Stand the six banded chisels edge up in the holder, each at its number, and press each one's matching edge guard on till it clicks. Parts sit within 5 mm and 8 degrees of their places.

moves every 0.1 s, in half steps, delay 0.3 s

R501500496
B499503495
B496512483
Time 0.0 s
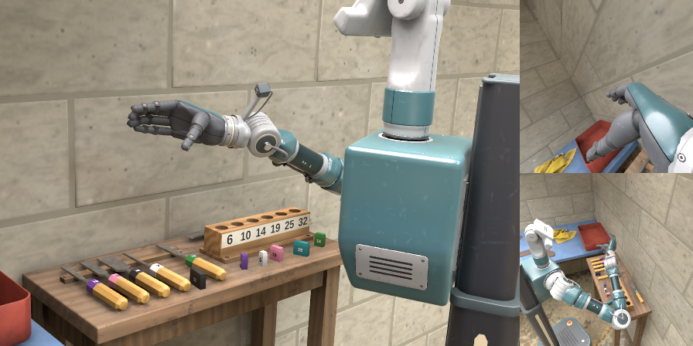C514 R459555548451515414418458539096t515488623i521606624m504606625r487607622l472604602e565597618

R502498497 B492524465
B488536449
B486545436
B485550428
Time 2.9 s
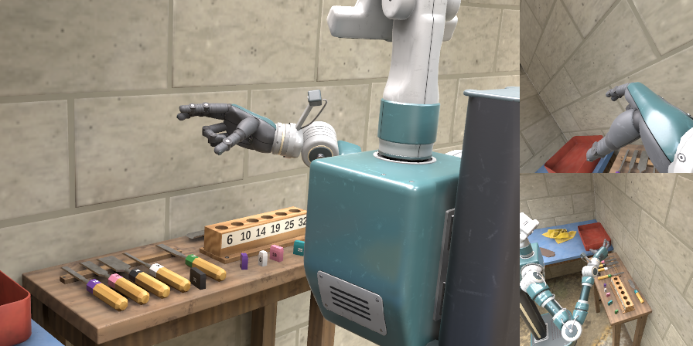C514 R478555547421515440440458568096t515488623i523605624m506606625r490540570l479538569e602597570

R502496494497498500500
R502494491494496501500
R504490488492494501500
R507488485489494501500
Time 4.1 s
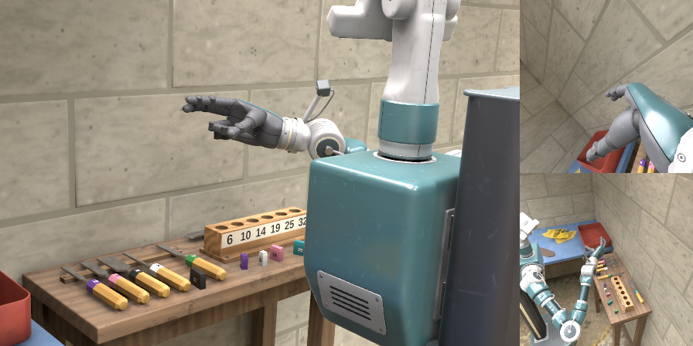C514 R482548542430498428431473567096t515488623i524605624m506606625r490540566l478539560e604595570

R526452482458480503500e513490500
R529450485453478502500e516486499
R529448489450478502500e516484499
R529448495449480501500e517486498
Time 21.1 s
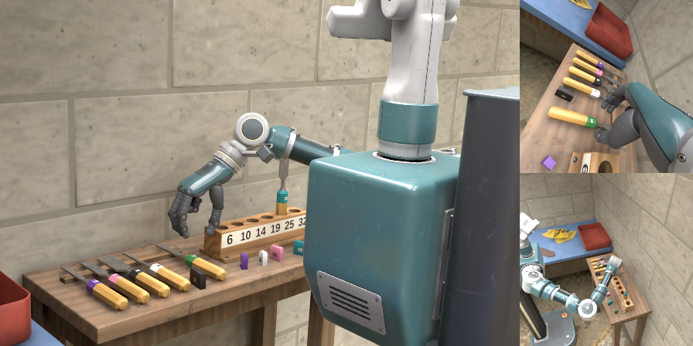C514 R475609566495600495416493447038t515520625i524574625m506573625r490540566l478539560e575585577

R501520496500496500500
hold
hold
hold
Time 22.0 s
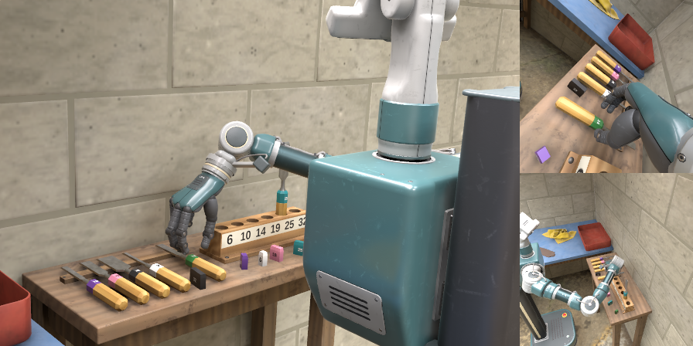C514 R474616564498600497427496431038t515520625i524574625m506573625r490540566l478539560e569587576

Rt500502500i500496500m500500499
Rt501508497i499499499m500497498r500500499l500500499
Rt502517494i499497498m499494497r500500497l500500497
Rt502522492i498492497m499490496l501500497
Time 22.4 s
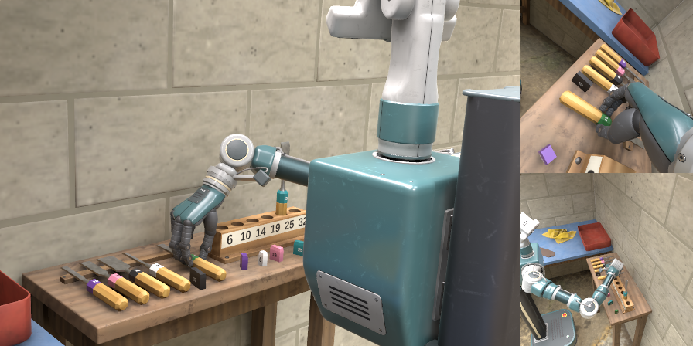C514 R474622564498600498427497432021t515529625i524565626m507564626r490540566l478539560e570590575

Rt502519494r500500497
Rr500500497l501501498
R500486497l501500498
R501464498r500500497l500500498e501480506
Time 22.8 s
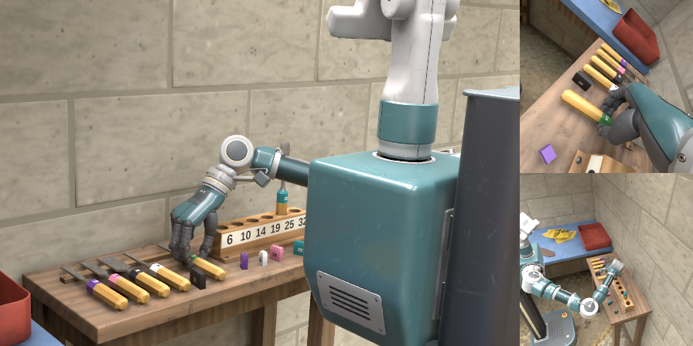C514 R474622564498600498427497432019t515531624i524565625m506565625r490540563l479539557e570590575

R505442504501500511500e517478508
R513436513504500528500t501518494r500501497l500500498e545488507
R522438524507500546500
R528438532510498559500r500501498l500501498
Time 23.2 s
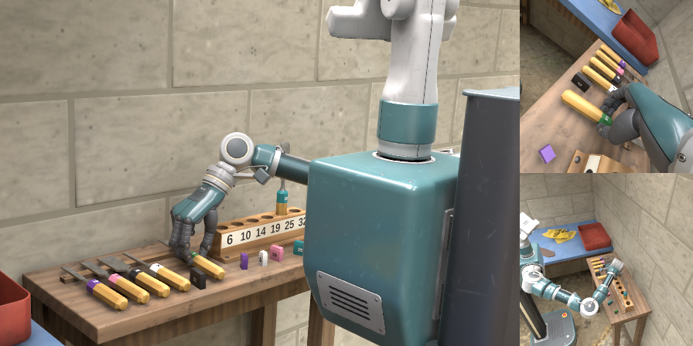C514 R474620564498600498427497432019t515531624i523565625m506564625r490540560l479540555e570589576

R535436537515498565500
R539434538521500564500
R543436539528504562500r499501499l500501499
R546436538535508560500
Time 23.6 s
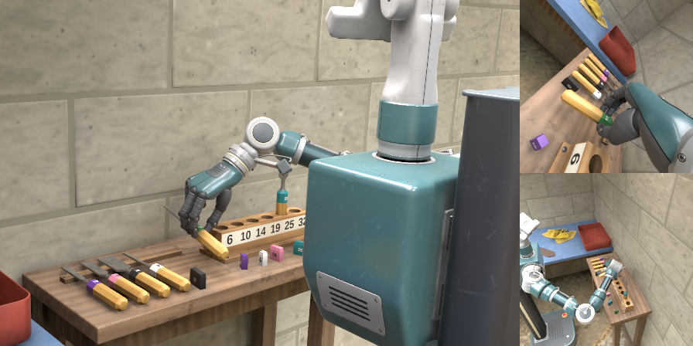C514 R477607569470595503430480431019t515531624i523565625m506564625r490541558l479540552e583588576

R549446538542512553500
R549460538548514545500e594488464
R547476537553518536500e589482463
R547488537558522530500
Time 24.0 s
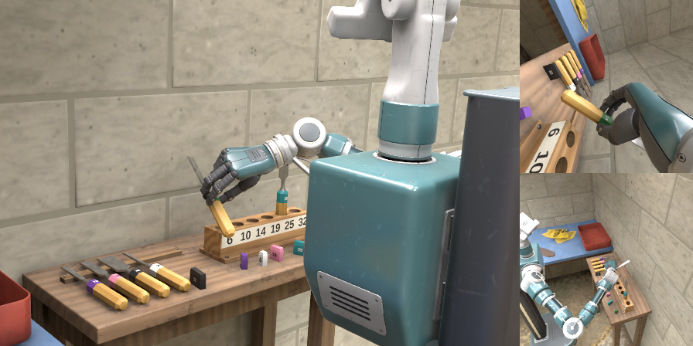C514 R484593578433572519441465427019t515531624i523565625m506564625r490542556l478542551e604591571

R547498534559524525500
R544504534561524522500
R537508531557524519500
R530510526546520516500
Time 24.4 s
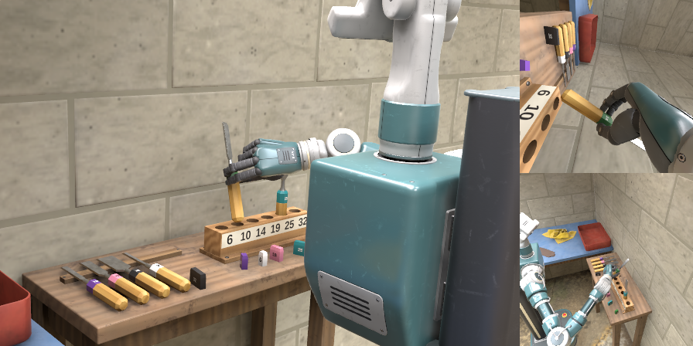C514 R494586587422539549440476424019t515531624i523565625m506564625r490542556l478542551e622588564

R521506516533514510500
R509504507
Rt500518494i499491497r500501499
hold
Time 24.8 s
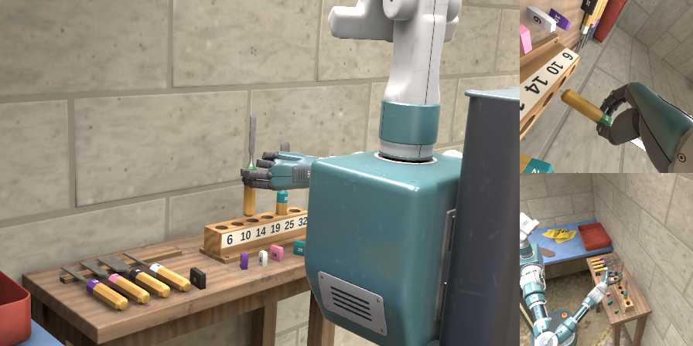C514 R502586595428506570430496429019t515531624i523565625m506564625r490542556l478542551e632587557

hold
R499508494504498498500
R501522493505496496500
R499538494505498496500
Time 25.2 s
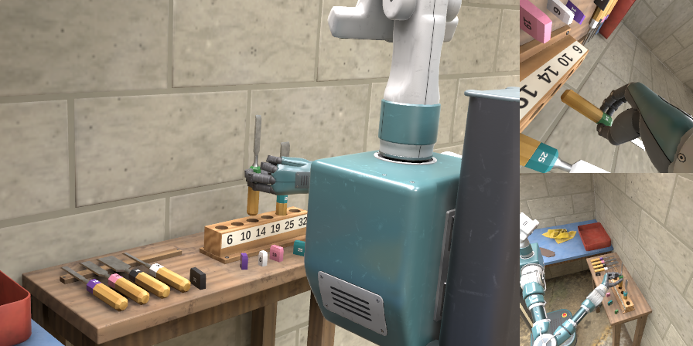C514 R504587596430500572428500430019t515531624i523565625m506564625r490543556l478542551e633590556

R498544496
R498552496e489562471
R498552496t500513496i499493498m500493497e487564467
R500542497t500505499i500498499m500497499e489552471
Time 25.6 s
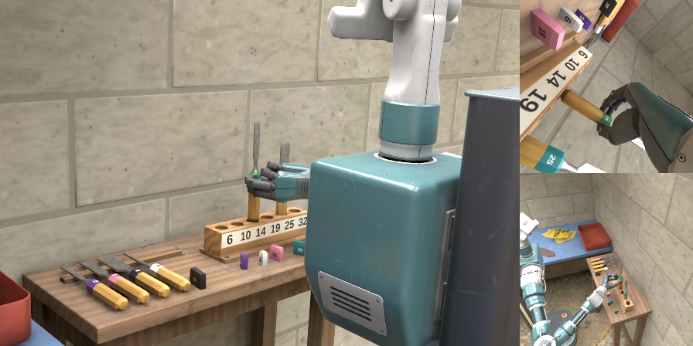C514 R504591596429499571429503429019t514531624i523565625m506565625r490543556l478542551e632596553

R500528497t500499500i500501500m500501500e490536480
R500512497t500499500i500501500m500501500e496518489
Rt500499500i500502500m500502500e496508495
Rt500498500i500503500m500502500
